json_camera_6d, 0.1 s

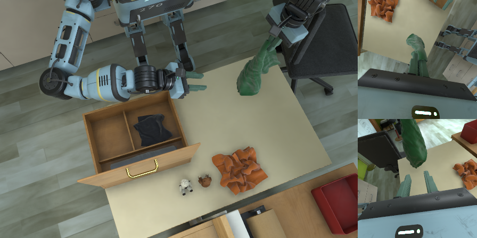R 76 -127 1099, 86 -1 51, 21 92 -33, 34. L 277 -221 968, -19 39 90, -50 -83 25, 2. Base. Camera 2017, 1 -34 -94
{"right": {"position": [0.076, -0.127, 1.099], "rotation": [0.467, -0.387, -0.795, 0.207, 0.922, -0.327], "gripper": 0.034}, "left": {"position": [0.277, -0.221, 0.968], "rotation": [-0.842, 0.403, -0.358, -0.504, -0.826, 0.254], "gripper": 0.002}, "base": [0.000, 0.000, 0.000]}

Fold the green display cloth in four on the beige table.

{"right": {"position": [0.076, -0.128, 1.099], "rotation": [0.467, -0.386, -0.795, 0.206, 0.922, -0.327], "gripper": 0.034}, "left": {"position": [0.278, -0.220, 0.968], "rotation": [-0.845, 0.402, -0.353, -0.500, -0.828, 0.254], "gripper": 0.000}, "base": [0.000, 0.000, 0.000]}
